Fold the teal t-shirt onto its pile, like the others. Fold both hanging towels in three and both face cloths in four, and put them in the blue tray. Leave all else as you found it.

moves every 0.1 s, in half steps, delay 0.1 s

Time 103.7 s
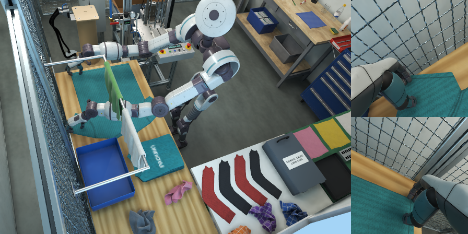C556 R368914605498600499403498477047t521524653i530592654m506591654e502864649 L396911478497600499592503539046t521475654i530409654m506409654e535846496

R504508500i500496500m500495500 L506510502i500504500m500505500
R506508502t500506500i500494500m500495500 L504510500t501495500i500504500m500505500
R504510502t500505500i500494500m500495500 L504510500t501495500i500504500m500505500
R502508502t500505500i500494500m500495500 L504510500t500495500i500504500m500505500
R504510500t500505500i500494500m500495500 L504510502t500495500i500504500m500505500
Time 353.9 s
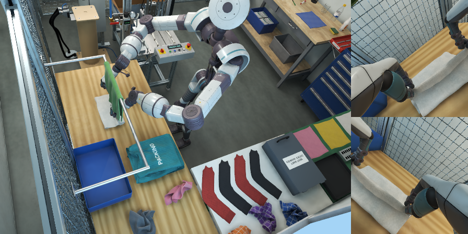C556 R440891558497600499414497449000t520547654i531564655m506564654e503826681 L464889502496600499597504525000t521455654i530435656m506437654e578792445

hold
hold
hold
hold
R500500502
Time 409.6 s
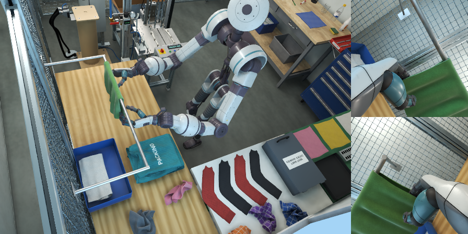C556 R458818510478496403403508522037t521529653i530587654m506587654e565870632 L482817460416497554554492584037t521471653i530414655m506414655e643865478

R504534502t500504500i500496500m500495500e514510506 L504540504t500496500i500506500m500506500
R504534502t500504500i500496500m500495500e514510506 L504542504t500496500i500506500m500506500
R502522500t500504500i500496500m500495500e510506504 L502526502t500496500i500506500m500506500
Rt500504500i500496500m500495500e504502500 Lt500496500i500506500m500506500
Rt500504500i500496500m500495500 Lt500496500i500506500m500506500
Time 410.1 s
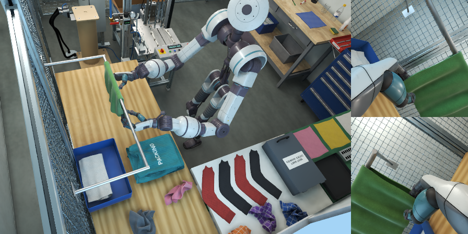C556 R460827510478496403403508522023t521536653i530581654m506579655e569873633 L483826460416497554554493584021t522465653i530423655m506424655e647868479

Rt500504500i500496500m500495500 Lt500495500i500506500m500506500
Rt500505500i500496500m500495500 Lt500495500i500506500m500506500
Rt500505500i500496500m500495500 Lt500495500i500507500m500506500
Rt500505500i500496500m500495500 Lt500495500i500507499m500506499
Rt500505500i500496500m500495500 Lt500495500i500507499m500506499
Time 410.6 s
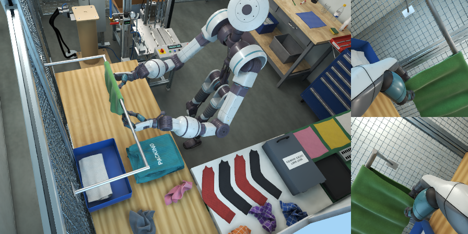C556 R460826510478496403403508522010t522543653i530574654m506571655e569873633 L483826460416497554554493584005t522458653i530432655m506433655e647868479

Rt500505500i500495500m500495500 Lt499494500m500505500
Rt500505500i500495500m500494500 Lt500493500i500505499m500504500
Rt499505500i500495500m500494500 Lt500489497i500508497m500503498
Rt499506500i500494500 Lt502476492i499516494m501508496
Rt500503499i500493500 Lt503465485i498523489m501512493
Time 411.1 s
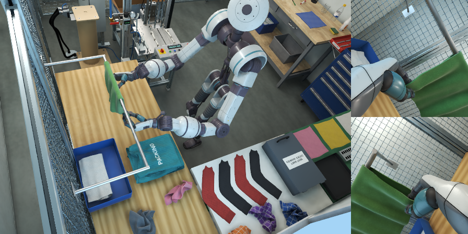C556 R460826510478496403403508522000t522547654i530569655m506564656e569873633 L483826460416497554554493584000t522456655i530436655m506437656e647868479

Ri500492499 Lt504463484i498525489m501513494
Rt501512496i500493497m500495497 Lm501512494
Rt502526491i499486493m501492495
Rt504538485i499480490m501489494
Rt504540483i499478489m501488494 Li498524489
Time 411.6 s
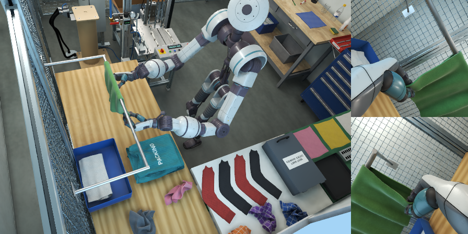C556 R460826510478496403403508522000t522546655i530565656m505561655e569873633 L483826460416497554554493584000t523456654i530438655m508440655e647868479

hold
hold
R512498506500500498500 L508498502
R524494512 L518494504502502498500
R538486518502500496500e514510518 L530486508502502496500
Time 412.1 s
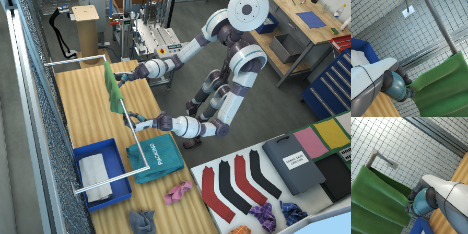C556 R460826510478496403403508522000t521550654i529567656m503561655e569874634 L483826461416497554554492584000t522456654i530438655m508440655e648868480

R548476521502500494500e502504536 L538476510502500494500
R548470525502500494500e489496546 L542468513502500494500
R544466525502500494500e490496540 L540466514502500494500
R538458522502500496500 L536458512502502496500e518496490
R534454518502498496500 L532454510e514494486
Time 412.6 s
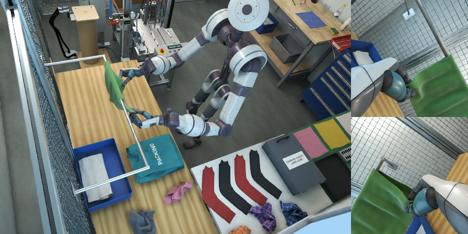C556 R471820516477498403403512523000t521550654i529567656m503561655e570875642 L493820463416499554554488584000t522456654i530438655m508440655e653870480

R528450516502498496500 L530450508502500498500e510492484
R524450516 L528450508502500496500e504492486
R518456514 L522454506
R512470510502500498500 L516470506
R506486504 L508486504
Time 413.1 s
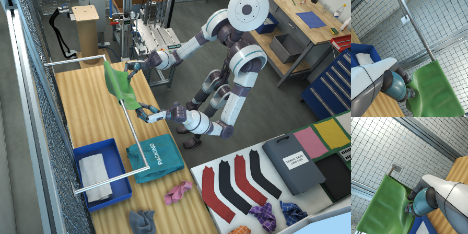C556 R479807521477500403404514523000t521550654i529567656m503561655e567873644 L501807466416501554553485583000t522456654i530438655m508440655e655868478

hold
hold
hold
hold
hold
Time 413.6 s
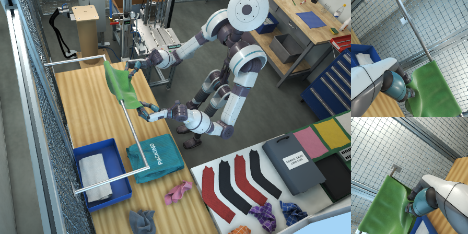C556 R479806521477501403404515523000t521550654i529567656m503561655e566872644 L502806466416501554554485583000t522456654i530438655m508440655e655868477

hold
hold
hold
hold
hold
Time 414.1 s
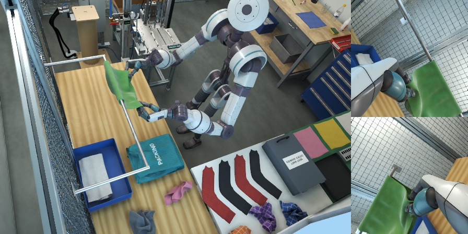C556 R479806521477501403404515523000t521550654i529567656m503561655e566872644 L502806466416501554554485583000t522456654i530438655m508440655e655868477

hold
R496510498500500502500 L492512496
R490522496498500504500 L484526494498500502500
R484536494498498506500 L472542492498500506500
R480544492496498506500 L466550490498500508500
